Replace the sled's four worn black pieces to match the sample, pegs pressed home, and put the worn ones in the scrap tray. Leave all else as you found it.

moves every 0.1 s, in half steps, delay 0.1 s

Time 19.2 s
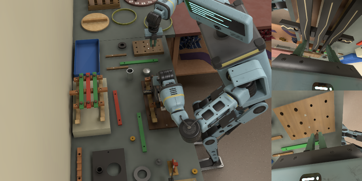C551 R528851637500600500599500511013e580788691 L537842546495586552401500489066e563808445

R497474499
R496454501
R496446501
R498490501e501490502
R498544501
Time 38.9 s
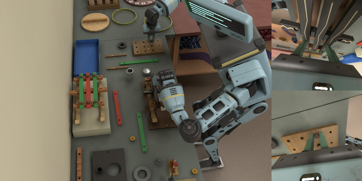C551 R526861659500600500599500511019e590786695 L537842546495585552401500489066e563808445

R496482501 L500512500
R496458499 L500496500
R499424498 L501474497
R503398489 L501456491503500501460
R507404456 L505466471513500502460
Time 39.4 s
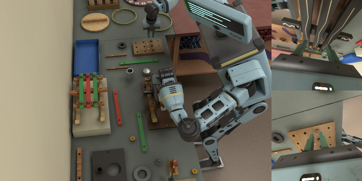C551 R526845658500600500599500511019e592783696 L537837545495586551401501489066e562806445

R514430418 L507484449526500502460
R516464388e444506482 L506494439530500503460
R518490374e429506475 L507494437531500505462
R520500372 L508494439531500505500
R522502371 L508496441530500503500
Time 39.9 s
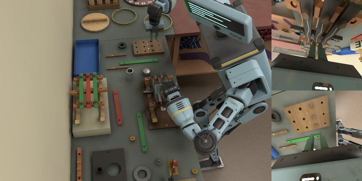C551 R530835632501600500599499511019e581784692 L539834531492571570401500489002e578809429

R522502371 L506496439530500503500
R522502371 L506496441530500503500
R522502371e403516414 L504498455524500503500
R520502372e407510402 L503502472515500501500
R520500372498500501500 L502506487
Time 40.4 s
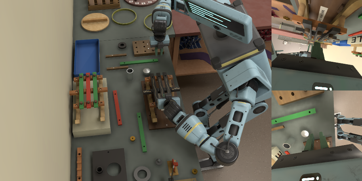C551 R536835593501600500599499511019e549790667 L541832516491550586401501489000e601809416

R520500372 L501508496
R520500372 L500506500
R522500371
R522500371e460498368
R522502371 Le497494499
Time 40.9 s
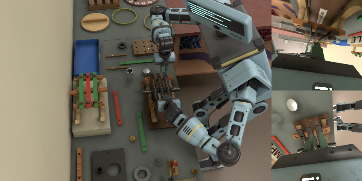C551 R542835557501600500599499511019e532792632 L541834516491550586401501489000e602810416

R522500371
R520500374
R519502376
R519500383
R514500412
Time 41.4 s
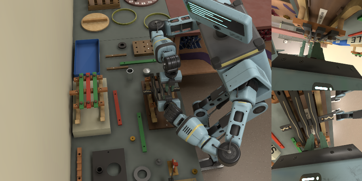C551 R547835523501600501599499511019e533791597 L541834516491550586401501489000e602809416

R508500445
R503500476
hold
hold
hold
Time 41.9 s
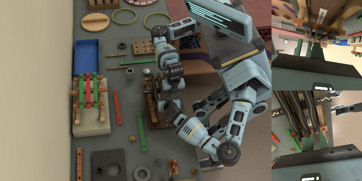C551 R548835515501600500599499511019e534791590 L541833516491550586401501489000e602809416

hold
hold
hold
R502500499
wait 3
R500508500 L500510500
R500518500 L500522500
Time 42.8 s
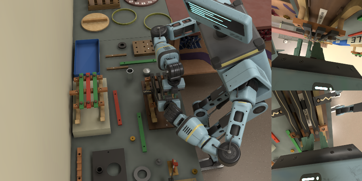C551 R548835515501600500599499511019e534791590 L541834516491550586401501489000e602809416

R500524500 L500526500
R500526500 L500522500
R500524500 L500520500
R500518500 L499526498500502500500
R498510501 L501526497
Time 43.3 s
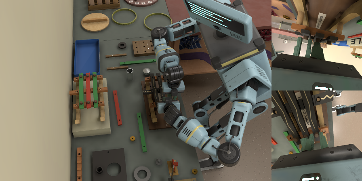C551 R549842515501600500599499511019e535795590 L540837516490548587401500489000e603811416

R497504499500500500481
hold
hold
hold
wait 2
R499492498
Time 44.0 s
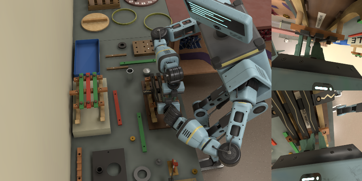C551 R549843516501600500599499511013e535795590 L540837516490547588401499489000e603812416

R499482498
R499468498e497476497
R501456502
R499448517
R494450542e486470536
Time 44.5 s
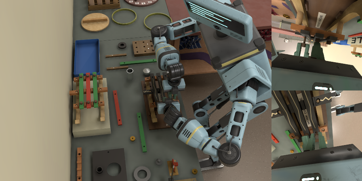C551 R549834517501600499599499511013e534790591 L540837516490547588401499489000e603812416

R488470581e479460578
R487490616e480474609
R487500630e489494628
R489502630
R489502630
